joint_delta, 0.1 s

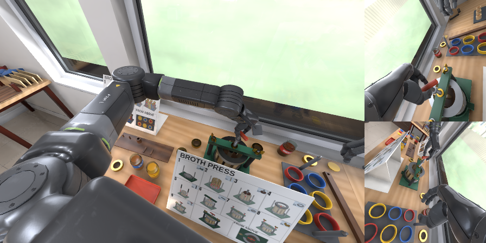R joints 103 65 -107 76 132 -74 -74, 473 -376 292, 0 0 -100, 21 98 0, 31, tips 15 23 124, 23 69 125, 7 70 125, -10 40 66, -21 39 59. L joints 86 26 -89 108 56 -62 51, 456 -34 259, 3 -3 -100, -78 63 -5, 8, tips 16 -30 124, 16 -61 126, 6 -45 63, -10 -43 56, -22 -42 51. Torso joints 374. Base. Head 27 48. Camera 64 34 685, 59 31 -75, 46 -89 0

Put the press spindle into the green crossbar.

R500500500500500500500499t500500500i500500500l501500500 L500501500500500501499504t500502500i499496500m500500502r500501502l500501501 B500500500
